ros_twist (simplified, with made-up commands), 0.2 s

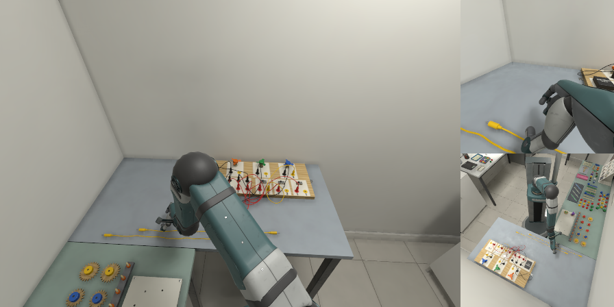R 626 211 61, 27 60 -76, 92 -40 0, 34, tips 15 13 109, 15 80 110, 6 44 74. Base. Camera 20 142 873, 72 -29 -63, -37 -93 0

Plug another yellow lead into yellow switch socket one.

twist: {linear: {x: -0.008, y: 0.135, z: -0.070}, angular: {x: 0.03, y: -0.01, z: 0.20}}
gripper: {position: 0.034}
thumb: {thumb_x: 0.000, thumb_y: 0.000, thumb_z: 0.000}
index: {index_x: 0.000, index_y: 0.000, index_z: 0.000}
middle: {middle_x: 0.000, middle_y: 0.000, middle_z: 0.000}
cmd_vel: {linear: {x: 0.000, y: 0.000}, angular: {z: 0.00}}
